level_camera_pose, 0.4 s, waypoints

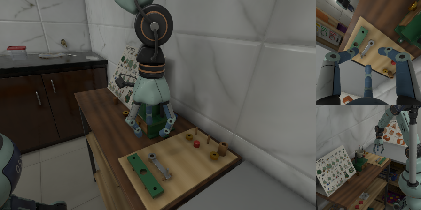R -11 256 364, 0 100 1, 80 0 60, 53, tips 0 -35 147, 30 18 147, -30 17 147. Base. Camera 394, 2 45 89, 100 -4 0
R497564341500600501580500560053t500500500i500500500m500500500 B500500500

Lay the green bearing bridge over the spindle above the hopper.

R495583329500600501583500556053
